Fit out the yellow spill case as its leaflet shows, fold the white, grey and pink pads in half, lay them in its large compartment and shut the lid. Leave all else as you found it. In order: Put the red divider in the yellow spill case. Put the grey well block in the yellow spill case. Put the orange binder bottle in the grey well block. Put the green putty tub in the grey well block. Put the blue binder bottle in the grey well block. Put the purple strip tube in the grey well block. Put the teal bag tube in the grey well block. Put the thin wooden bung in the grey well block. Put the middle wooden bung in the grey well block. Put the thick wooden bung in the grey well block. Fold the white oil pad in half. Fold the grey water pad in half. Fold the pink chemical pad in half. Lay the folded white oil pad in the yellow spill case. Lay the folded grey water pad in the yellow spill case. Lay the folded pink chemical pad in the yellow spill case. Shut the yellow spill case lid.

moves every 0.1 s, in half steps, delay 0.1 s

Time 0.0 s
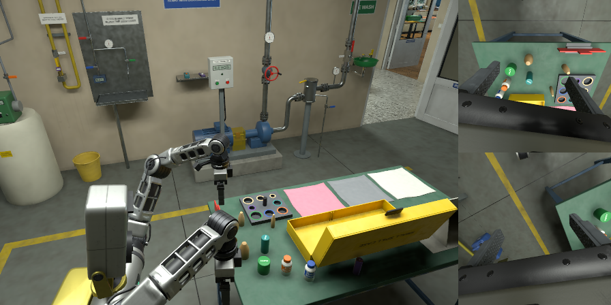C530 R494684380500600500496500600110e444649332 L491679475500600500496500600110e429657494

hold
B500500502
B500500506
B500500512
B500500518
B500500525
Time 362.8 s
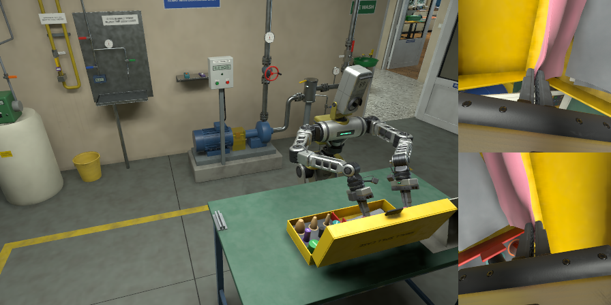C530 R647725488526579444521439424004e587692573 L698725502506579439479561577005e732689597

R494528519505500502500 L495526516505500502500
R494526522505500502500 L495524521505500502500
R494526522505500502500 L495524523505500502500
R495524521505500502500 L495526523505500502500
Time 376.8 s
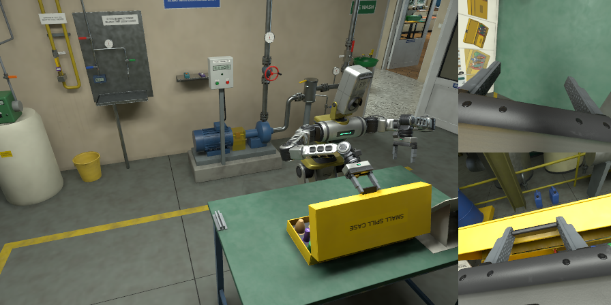C530 R644690491524542412403500474070e576692579 L735713587499593464476535591108e792686645

R488516548505502502500
R488518545505500502500
R490520544508500502500
R490522544508500502500e475496521
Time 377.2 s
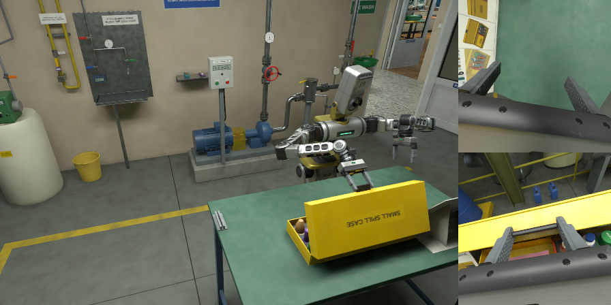C530 R641694500523545414403500474070e571693583 L735713587498593464476535591108e792686645

R489524542508500502500
R491528542
R490528540505500502500
R490530540508500502500
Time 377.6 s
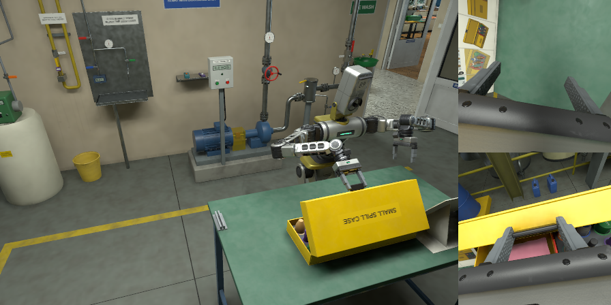C530 R639699509523549416403500474070e566693587 L735713587499593464476535591108e792687645

R491532537508500502500
R491534537508500502500
R492536536508500502500
R493536533510500501500
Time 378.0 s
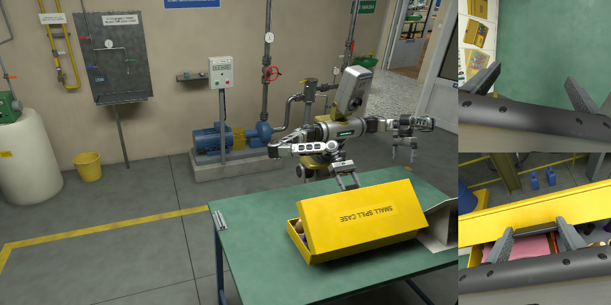C530 R637706517522553418403500474070e562695591 L735713587499593464476535591108e792687645

R492538532510500501500
R494538531508500502500
R495540528508500502500
R495542528508500502500
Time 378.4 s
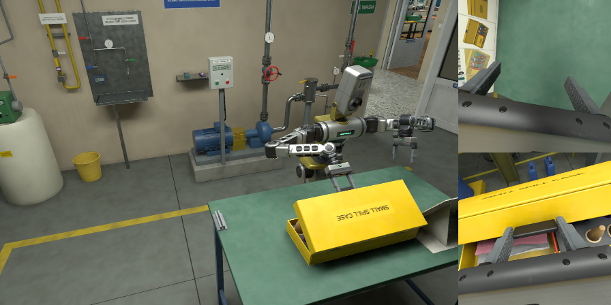C530 R635715523521558421404500474070e559697594 L735713587499593464476535591108e792687645

R496542525507500501500
R495542523507500501500
R495542521508500502500
R497542520508500502500
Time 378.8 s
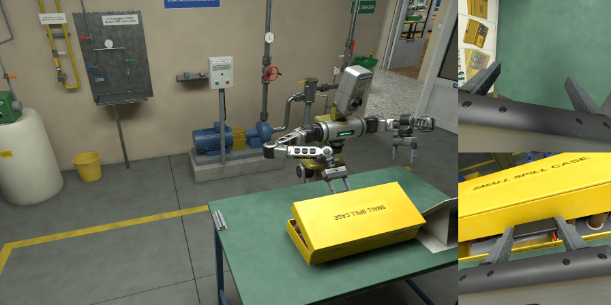C530 R634724528521562424404500474070e556698597 L735713587499593464476535591108e792687645

R498540517508500502500
R499538514507500501500
R500532512505500502500
R499530510505500502500
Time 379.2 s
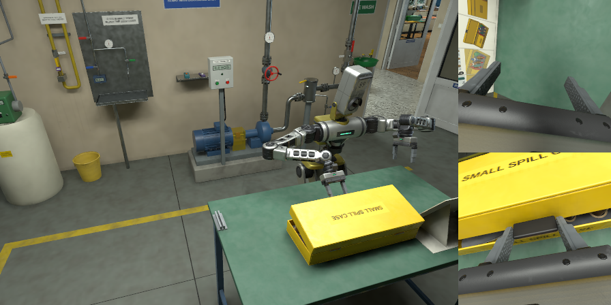C530 R633732531520566427404500474070e555700598 L735713587499593464476535591108e792687645

R499524507
R501520506504500500500e502500499
R502510504e501492497
Re502498499
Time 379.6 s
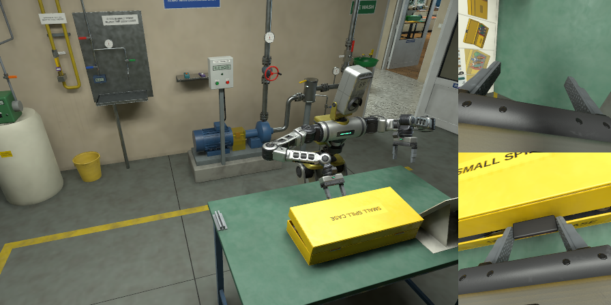C530 R632737532519568429403500474070e555701599 L735713587499593464476535591108e792687645

hold
R501498502
R501498502500500500500
hold
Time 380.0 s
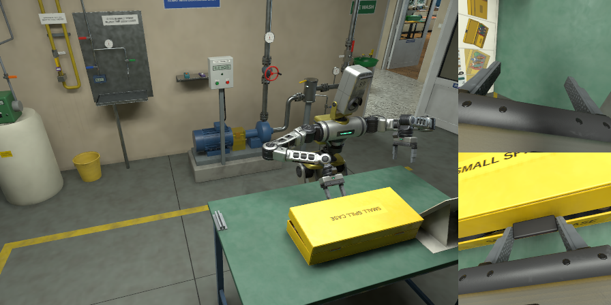C530 R632737532519568429403500474070e555701599 L735713587499593464476535591108e792686645

hold
R501498502
R501502502
R502508504503500501500
R502512504
R502512504
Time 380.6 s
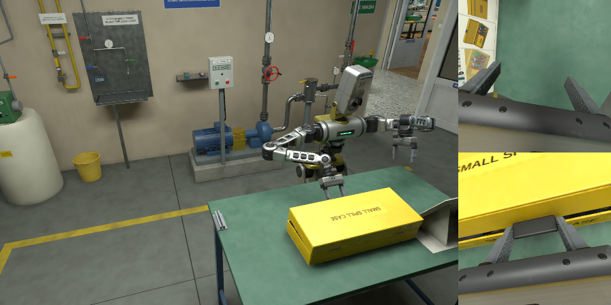C530 R632739532519569430404500474070e555701599 L735713587499593464476535591108e792686645

R502510504503500501500
R502510504
R502510504503500501500
R502512504
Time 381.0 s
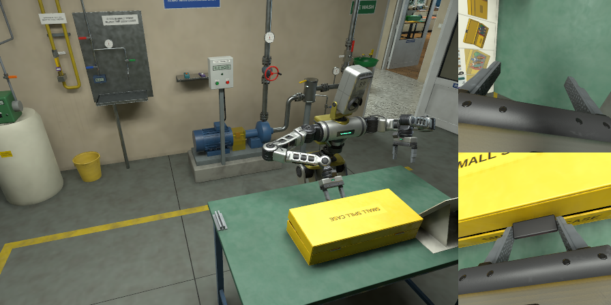C530 R632741533519569431404500474070e555702599 L735713587499593464476535591108e792686645

R502512504503500501500
R501510502
R501508502503500501500
R501508502
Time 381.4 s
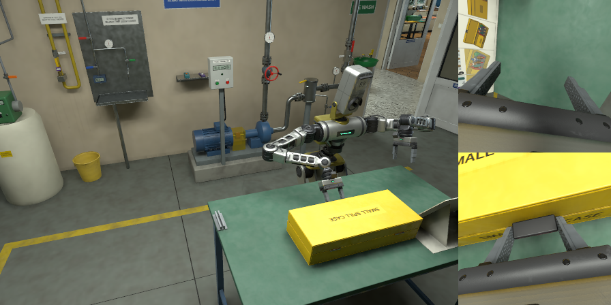C530 R632743533519570431404500474070e555702599 L735713587499593464476535591108e792686645

R501508502503500501500
R501506502
R501506502
R501506502503500501500
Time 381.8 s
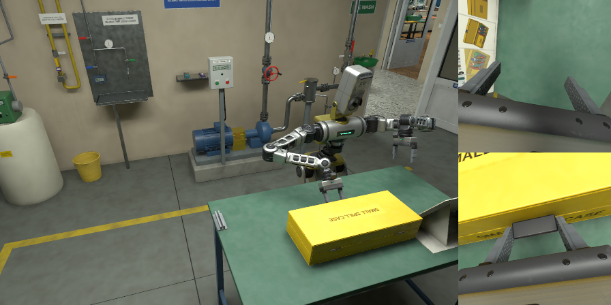C530 R632745533519571432404500474070e556703598 L735713587499593464476535591108e792686645

R501506502
R501508502
hold
R500500500
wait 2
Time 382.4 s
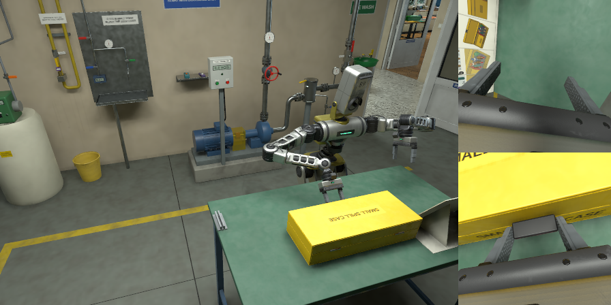C530 R632745533518571432404500474070e556703598 L735713587499593464476535591108e792686645

hold
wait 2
R501500502500500500520
hold
hold
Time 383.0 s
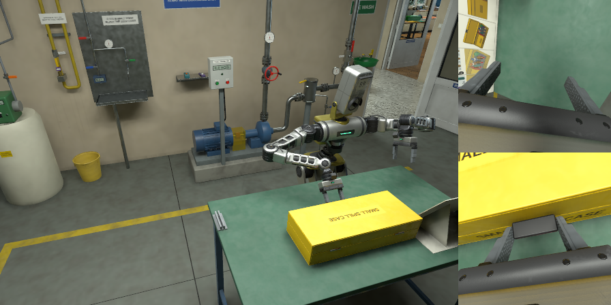C530 R632745533518571433404500474084e556703598 L735713587499593464476535591108e792686645

hold
R500500500500500500460
R500494504500500500460
R496486514500500500525
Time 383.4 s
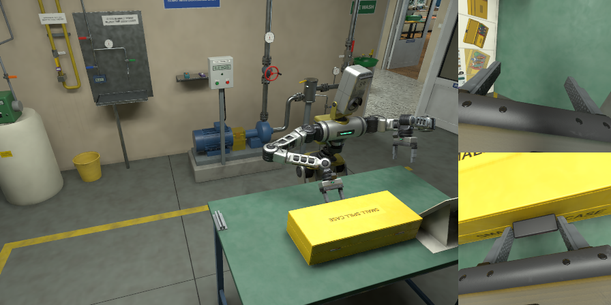C530 R632745533518572432403500474070e556703598 L735713587499593464476535591108e792686645

R495470528
R490458540499500498525
R487456535502502499500
R486458533506502503503
